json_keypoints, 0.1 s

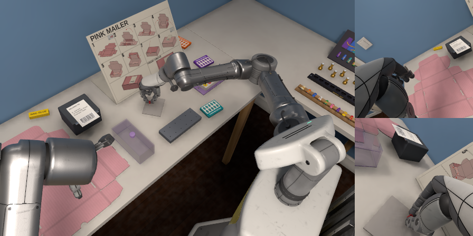R 661 -248 22, 0 0 -100, 87 50 0, 0, tips 17 39 134, 17 60 136, 7 47 77, -11 44 68. L 509 282 334, 0 0 -100, -100 0 0, 104, tips 9 10 133, 25 -112 135, 6 -113 135, -11 -113 131. Camera 143 417 977, 30 -54 -78, -82 -56 7
{"right": {"points": [661.3, -248.2, 142.0, 652.7, -253.1, 22.0, 670.1, -243.2, 22.0], "thumb": [16.6, 38.8, 134.0], "index": [17.3, 60.2, 135.8], "middle": [7.1, 46.9, 76.6], "ring": [-10.9, 43.9, 68.0]}, "left": {"points": [509.3, 281.5, 454.3, 447.3, 281.6, 334.4, 571.0, 281.7, 334.2], "thumb": [8.8, 9.9, 133.1], "index": [24.9, -112.5, 134.8], "middle": [6.5, -112.6, 135.3], "ring": [-11.4, -113.2, 131.3]}}

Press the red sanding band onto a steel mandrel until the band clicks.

{"right": {"points": [660.2, -258.5, 165.1, 650.7, -261.5, 45.1, 668.0, -251.6, 45.1], "thumb": [17.1, 46.3, 131.5], "index": [18.4, 52.5, 132.7], "middle": [7.1, 46.9, 73.6], "ring": [-10.9, 44.9, 65.1]}, "left": {"points": [509.1, 281.5, 454.4, 447.2, 281.6, 334.4, 570.9, 281.7, 334.3]}}
